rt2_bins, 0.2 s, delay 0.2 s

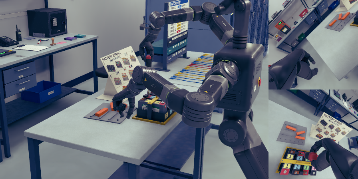R 498 -158 312, -28 11 -95, 90 -32 -30, 18, tips 6 31 122, 24 62 124, 7 66 124, -10 41 57, -21 40 53. L 366 371 201, 0 0 -100, -99 17 0, 6, tips 16 -32 124, 16 -62 126, 6 -43 74, -10 -40 66, -22 -39 59. Base. Camera -307 1658 792, 42 -85 -31, -90 -44 0

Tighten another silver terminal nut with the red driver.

0 127 127 128 129 128 88 255 129 132 127 127 121 125 128 127 129 128 128 128 128 128 128 128 128 128 128 128 128 239 128 128 128 128 128 128 128 128 128 128 128 128 128 128 128 128 128 128
